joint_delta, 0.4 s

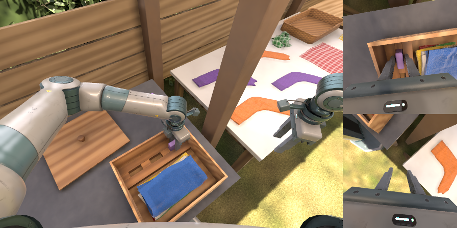R joints 56 76 -68 135 76 -88 -14, 395 -383 208, 0 0 -100, 95 -30 0, 50. L joints 67 15 -101 105 -116 80 39, 463 -16 53, 0 0 -100, -82 -57 0, 36. Torso joints 841. Base. Head 0 54. Camera 128 -3 756, 58 0 -81, 0 -100 0

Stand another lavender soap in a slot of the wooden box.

L514503509518515514507500 B500500500 E499500
